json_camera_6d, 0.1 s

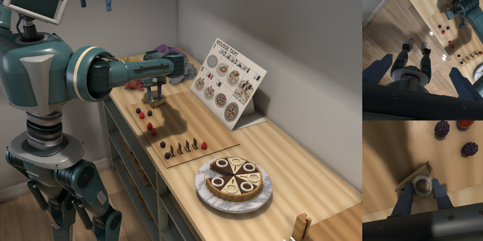R -129 -114 1709, 0 83 56, -93 20 -30, 37. L -332 -448 1369, 0 82 57, 90 24 -36, 110. Base. Camera 928, 0 -82 -57
{"right": {"position": [-0.129, -0.114, 1.709], "rotation": [0.361, 0.523, -0.772, -0.933, 0.204, -0.298], "gripper": 0.037}, "left": {"position": [-0.332, -0.448, 1.369], "rotation": [0.430, -0.514, 0.742, 0.903, 0.243, -0.355], "gripper": 0.110}, "base": [0.000, 0.000, 0.000]}

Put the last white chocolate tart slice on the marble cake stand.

{"right": {"position": [-0.126, -0.127, 1.695], "rotation": [0.352, 0.525, -0.775, -0.936, 0.199, -0.291], "gripper": 0.037}, "left": {"position": [-0.332, -0.448, 1.369], "rotation": [0.430, -0.514, 0.742, 0.903, 0.243, -0.355], "gripper": 0.110}, "base": [0.000, 0.000, 0.000]}
